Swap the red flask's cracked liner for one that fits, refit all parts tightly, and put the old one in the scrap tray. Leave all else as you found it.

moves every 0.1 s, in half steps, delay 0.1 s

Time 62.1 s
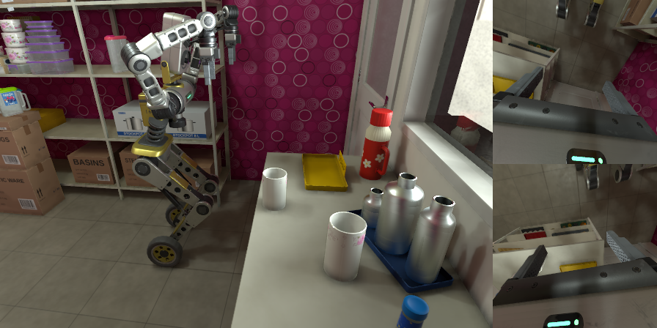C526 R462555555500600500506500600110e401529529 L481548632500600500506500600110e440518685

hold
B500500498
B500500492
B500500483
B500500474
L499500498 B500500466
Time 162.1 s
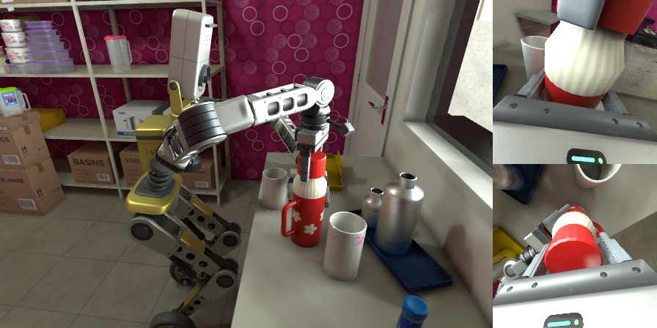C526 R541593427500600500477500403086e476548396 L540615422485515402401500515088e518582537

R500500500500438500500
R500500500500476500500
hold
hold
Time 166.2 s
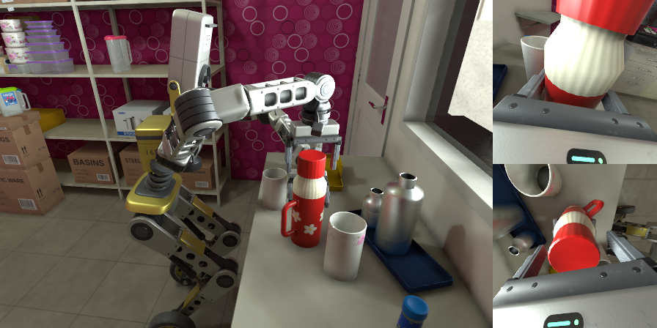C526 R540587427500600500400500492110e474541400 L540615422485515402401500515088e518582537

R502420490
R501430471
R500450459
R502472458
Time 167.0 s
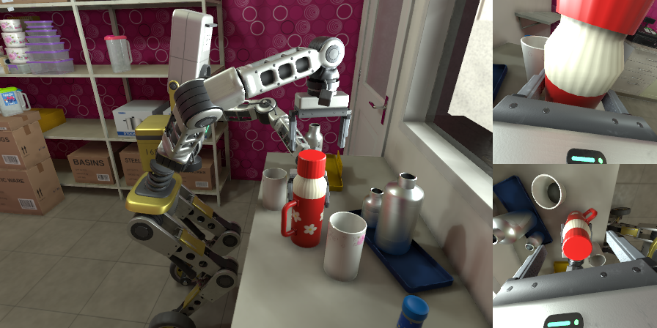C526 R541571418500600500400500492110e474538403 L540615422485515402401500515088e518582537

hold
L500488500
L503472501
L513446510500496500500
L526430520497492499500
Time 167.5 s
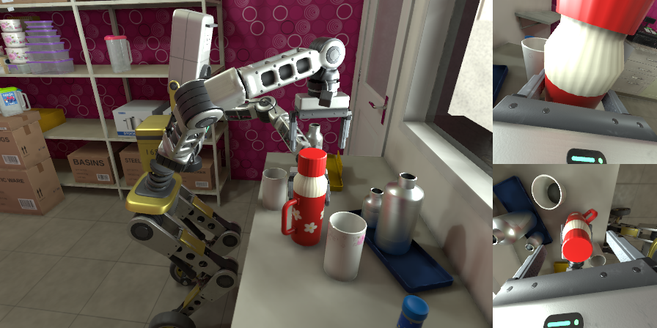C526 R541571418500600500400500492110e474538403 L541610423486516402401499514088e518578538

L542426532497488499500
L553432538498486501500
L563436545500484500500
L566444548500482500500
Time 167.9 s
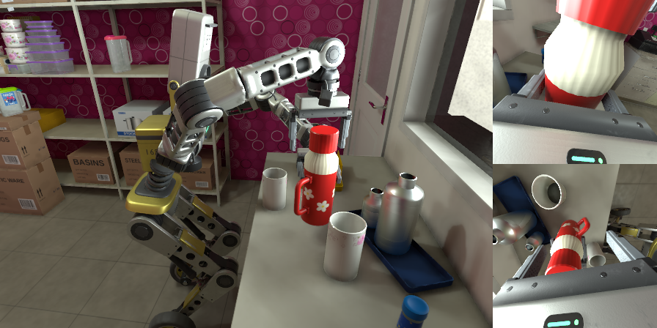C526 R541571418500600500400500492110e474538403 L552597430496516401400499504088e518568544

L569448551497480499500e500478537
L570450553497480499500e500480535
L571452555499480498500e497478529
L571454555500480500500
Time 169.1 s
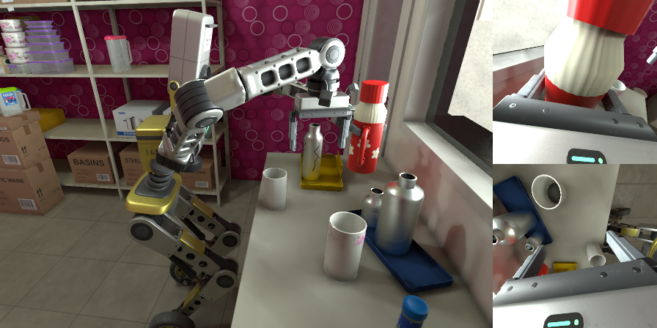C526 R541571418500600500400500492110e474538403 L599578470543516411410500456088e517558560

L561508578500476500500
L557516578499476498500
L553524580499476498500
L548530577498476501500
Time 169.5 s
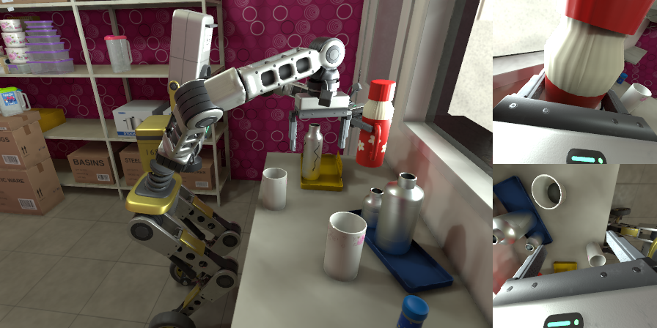C526 R541571418500600500400500492110e474538403 L610582485557516419418501442088e518562566

L544534577498478501500
L541538576500478500500
L539540577500478500500
L538542573500480500500
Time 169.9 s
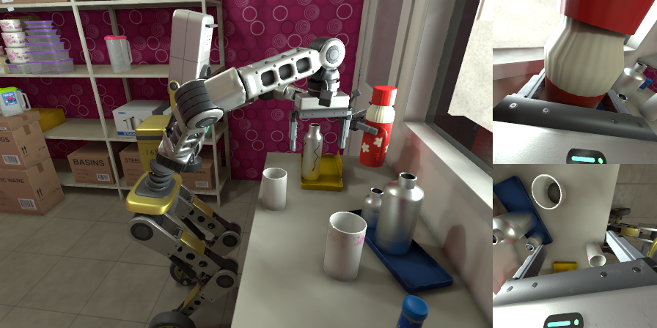C526 R541571418500600500400500492110e474538403 L621592503571516431430500428088e519568573

L537542571499480498500
L535542568499480498500
L531546563500482500500
L525548554500486500500
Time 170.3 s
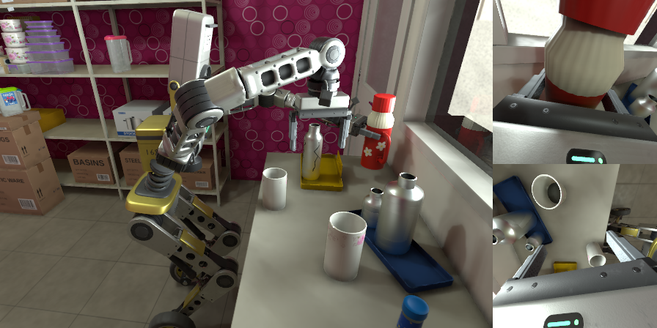C526 R541571418500600500400500492110e474538403 L629603518580516442441500419088e520578578

L516550532500490500500
L507550517
L500540504
L498528501
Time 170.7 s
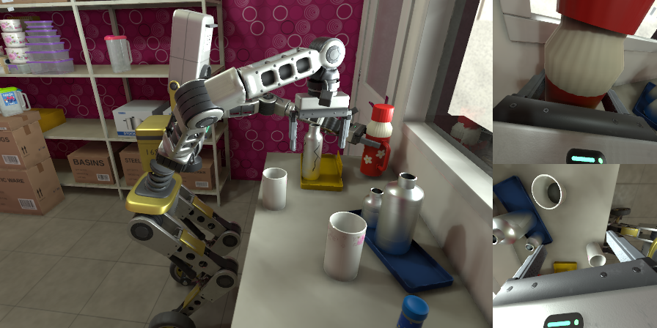C526 R541571418500600500400500492110e474538403 L630614521582516444444500417088e521587579

Re502500499 L497512499e498526501
Le498516505
hold
hold
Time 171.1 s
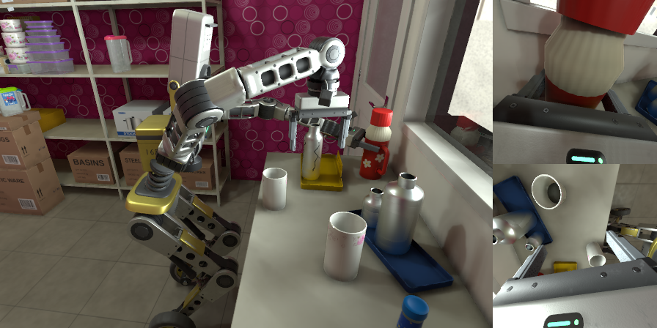C526 R541571418500600500400500492110e474538403 L630615521582516444444500417088e520591579

L499500498500500500522
hold
hold
hold
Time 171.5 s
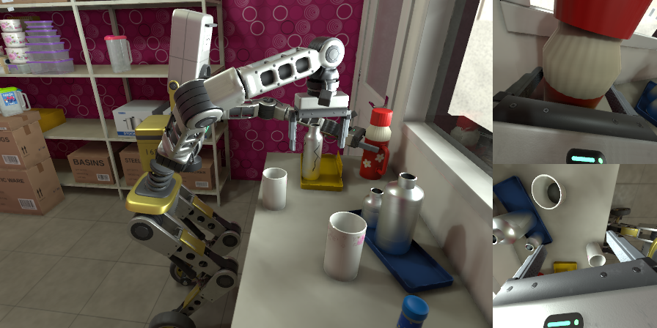C526 R541571418500600500400500492110e474538403 L630614521582515444444500417110e520591579

hold
hold
hold
hold
L485500511
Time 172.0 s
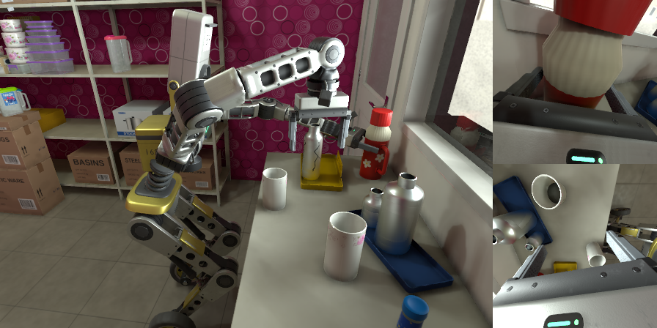C526 R541571418500600500400500492110e474538403 L630615521582516444444500417110e520591579

L466496523
L447490538
L434486543
L427486548
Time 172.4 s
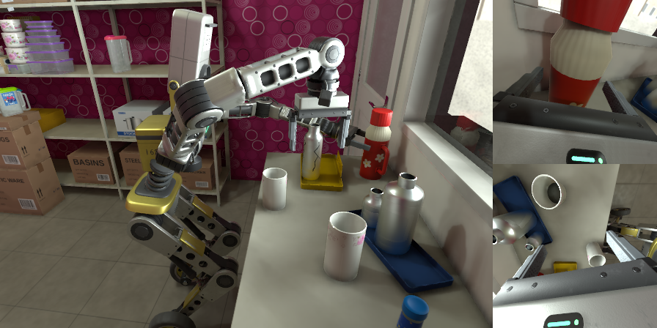C526 R541571418500600500400500492110e474538403 L620613528582516445444500417110e514594595

L430486545
L444488537e455522558
L461492525e468516537
L479498513e483502520
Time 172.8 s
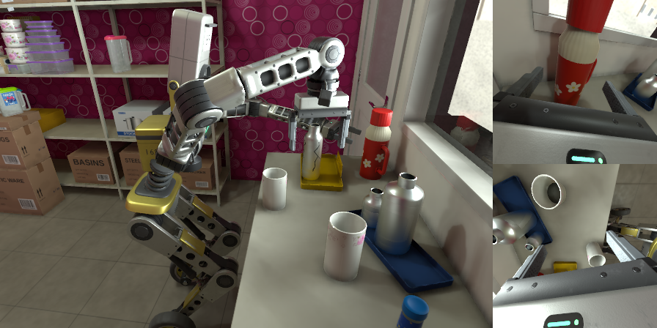C526 R541571418500600500400500492110e474538403 L608611536582516445444500417110e505598609

Le494498507
hold
hold
hold
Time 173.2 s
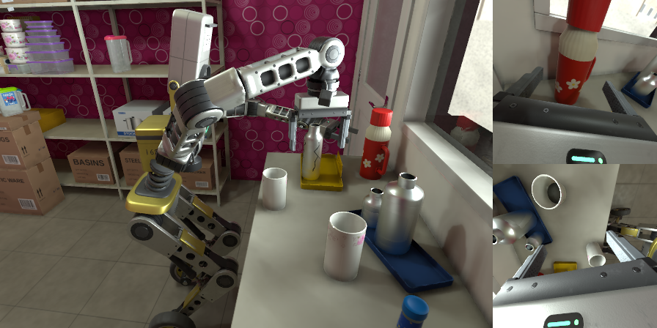C526 R541571418500600500400500492110e474538403 L607610537582516444444500417110e504598609

hold
hold
hold
hold
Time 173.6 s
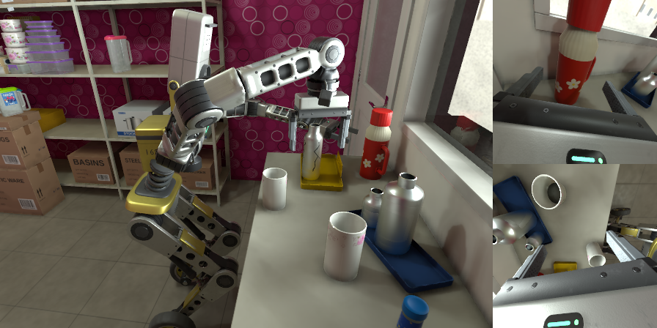C526 R541571418500600500400500492110e474538403 L607610537582516444444500417110e504598609

hold
hold
hold
hold
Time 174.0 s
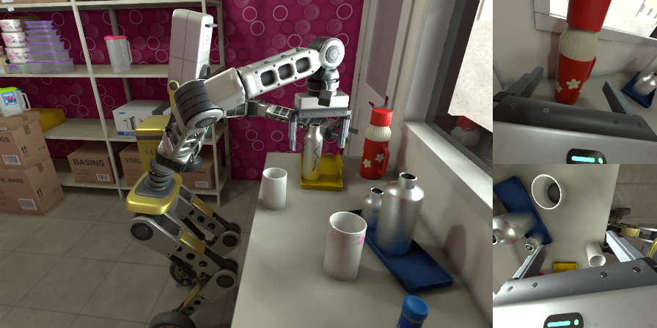C526 R541571418500600500400500492110e474538403 L607610537582516444444500417110e504598609

done
